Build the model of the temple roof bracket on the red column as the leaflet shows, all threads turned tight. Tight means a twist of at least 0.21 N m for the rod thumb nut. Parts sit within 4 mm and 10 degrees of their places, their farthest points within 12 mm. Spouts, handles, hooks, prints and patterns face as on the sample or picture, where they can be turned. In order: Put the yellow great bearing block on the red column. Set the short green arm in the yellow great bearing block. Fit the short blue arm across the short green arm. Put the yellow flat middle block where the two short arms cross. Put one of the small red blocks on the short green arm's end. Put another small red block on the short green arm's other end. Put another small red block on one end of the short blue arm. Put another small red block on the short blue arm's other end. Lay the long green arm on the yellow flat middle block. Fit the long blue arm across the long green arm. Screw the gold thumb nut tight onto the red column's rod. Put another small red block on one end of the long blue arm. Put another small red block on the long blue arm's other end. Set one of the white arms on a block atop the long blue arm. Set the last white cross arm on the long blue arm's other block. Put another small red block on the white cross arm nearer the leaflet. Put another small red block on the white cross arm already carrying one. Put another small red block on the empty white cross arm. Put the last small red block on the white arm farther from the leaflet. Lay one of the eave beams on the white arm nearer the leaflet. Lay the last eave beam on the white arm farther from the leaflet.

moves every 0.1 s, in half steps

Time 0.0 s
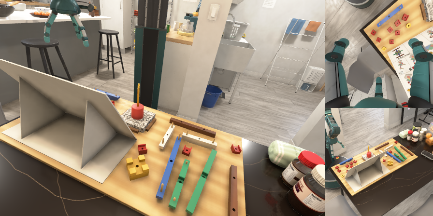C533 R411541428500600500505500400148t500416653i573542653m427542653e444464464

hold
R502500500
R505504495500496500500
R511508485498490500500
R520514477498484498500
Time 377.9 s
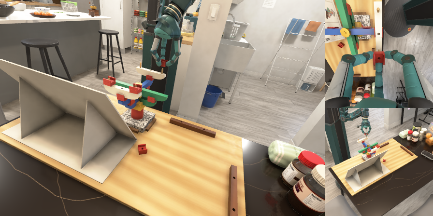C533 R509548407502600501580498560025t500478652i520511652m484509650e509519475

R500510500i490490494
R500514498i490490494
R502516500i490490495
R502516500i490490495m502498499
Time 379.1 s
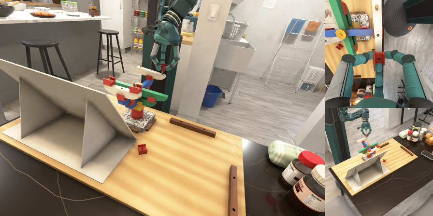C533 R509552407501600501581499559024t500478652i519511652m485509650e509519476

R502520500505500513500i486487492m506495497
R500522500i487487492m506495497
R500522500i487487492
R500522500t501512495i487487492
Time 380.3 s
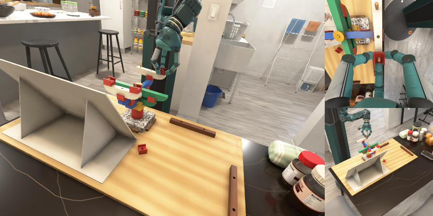C533 R509556407495600503581502559025t500478652i519511651m485509650e508519476

Rt501510496i491489495m500499500
Ri490489495m501499500
Rt500508497i492492496m501499500
Rt500503499i497497499m501499500
Rt500499500i501500500m500500499
Rt500499500m499501500
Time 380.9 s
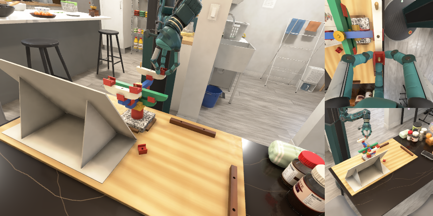C533 R509556407495600503581502559028t500476652i521512652m483510651e508519476

Rt500498500i501501500m498501500
Rt500498499i502501499m497502500
Rt500498500
hold
Rt500499500m497502500
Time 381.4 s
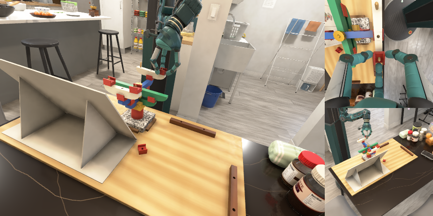C533 R509556407495600503581502559033t500474652i523513651m481511651e508519476

Rt500499500i500500501m497502501
Ri501500501m497502501
Rm498501501
Rt500499500m498501501
R500496500t500496500i503502500m496502501
R500480500
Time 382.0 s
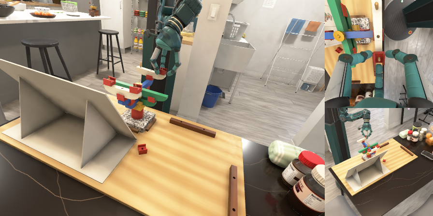C533 R509556407495600503581502559039t500472652i524514652m476514652e508519476

R500460500i502501500
R500444500
R500440500
R500448500
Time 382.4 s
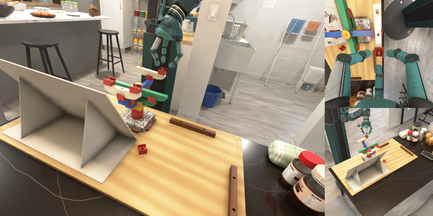C533 R509546407495600503581502559044t500469652i526515652m474515652e510519472

R500464500
R500482500
hold
hold
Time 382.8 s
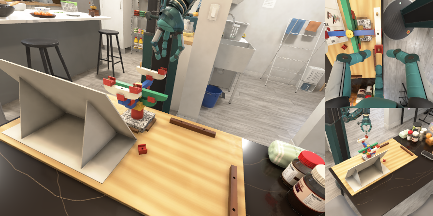C533 R509541407495600503581502559044t500469652i526515652m474515652e510519469

hold
B500500502
B501500508
B503500517
B505500527
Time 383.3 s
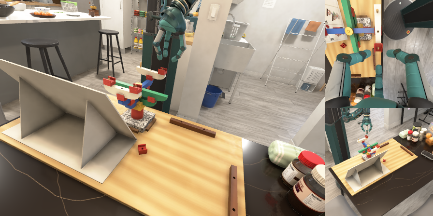C533 R512541407495600503579502561044t500469652i526515652m474515652e511519469

R502500500 B507500536
B508500545
B510500553
R502500500500498500500 B511501560
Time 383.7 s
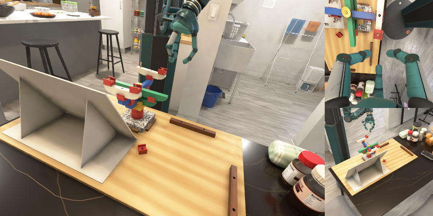C533 R523541404494600502570502571044t500469652i526515652m474515652e514519466

B512501567
B513501572
B514501576
B515501580
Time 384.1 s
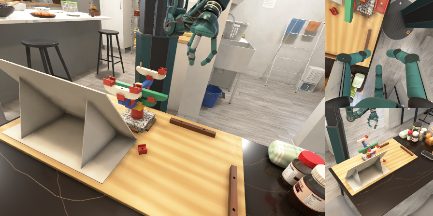C533 R541541404494600501553502585044t500469652i526515652m474515652e519519462

B516501585
B516501586
B516501588
B516501588
